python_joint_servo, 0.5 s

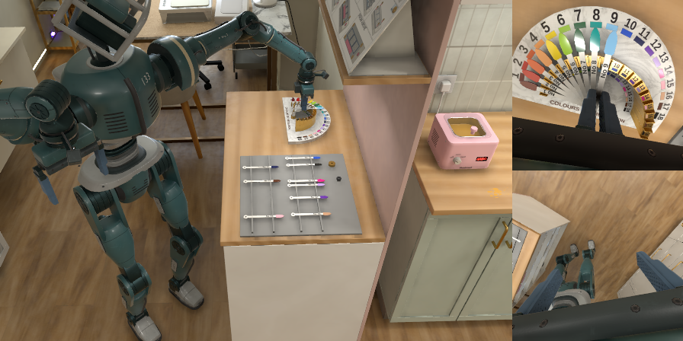R joints -15 132 41 98 -46 100 -147, 375 -300 506, 0 0 -100, 0 -100 0, 110. L joints 26 96 -80 57 132 -52 -4, 176 743 73, -1 -1 -100, 77 -64 0, 7. Torso joints 489. Base. Camera 1137 -554 1191, -51 53 -68, 73 68 -1
right.servo_j([-0.270, 2.305, 0.716, 1.718, -0.810, 1.742, -2.558])
right.gripper.move(0.110)
left.servo_j([0.451, 1.680, -1.403, 0.993, 2.306, -0.906, -0.063])
left.gripper.move(0.007)
torso.move(0.489)
base.move(0.000, 0.000, 0.000)

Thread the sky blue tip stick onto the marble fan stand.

left.servo_j([0.446, 1.658, -1.412, 0.973, 2.316, -0.892, -0.072])
left.gripper.move(0.022)
